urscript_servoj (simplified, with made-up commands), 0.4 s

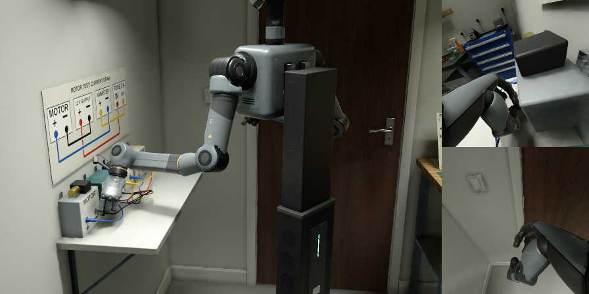R joints -22 22 -14 131 -16 -69 106, 471 -301 1114, 56 33 -76, 36 -92 -13, 11, tips 17 27 108, 26 66 109, 6 44 75, -13 41 67. L joints -7 16 13 89 -20 -96 132, 337 569 963, 20 20 -96, 79 -61 4, 0, tips 14 -34 107, 24 -54 111, 6 -45 63, -14 -43 57. Torso joints 899. Base. Camera -1014 1316 1611, 69 -67 -27, -70 -71 -1
right: servoj([-0.3808, 0.3922, -0.2452, 2.2825, -0.2722, -1.2063, 1.8577])
right: rq_move(226)
right: set_thumb([0.017, 0.027, 0.108])
right: set_index([0.026, 0.066, 0.109])
right: set_middle([0.006, 0.044, 0.075])
right: set_ring([-0.013, 0.041, 0.067])
left: servoj([-0.1261, 0.2716, 0.2350, 1.5511, -0.3443, -1.6767, 2.3043])
left: rq_move(255)
left: set_thumb([0.014, -0.034, 0.107])
left: set_index([0.024, -0.054, 0.111])
left: set_middle([0.006, -0.045, 0.063])
left: set_ring([-0.014, -0.043, 0.057])
set_torso([0.899])
set_base([0.000, 0.000, 0.0000])

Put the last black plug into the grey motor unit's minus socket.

right: servoj([-0.3722, 0.3904, -0.2501, 2.2773, -0.2759, -1.2123, 1.8585])
right: set_index([0.025, 0.066, 0.109])
right: set_middle([0.006, 0.043, 0.075])
right: set_ring([-0.013, 0.040, 0.066])
left: servoj([-0.1075, 0.2835, 0.2391, 1.5245, -0.3376, -1.6666, 2.3011])
left: set_thumb([0.022, -0.050, 0.100])
left: set_index([0.023, -0.037, 0.098])
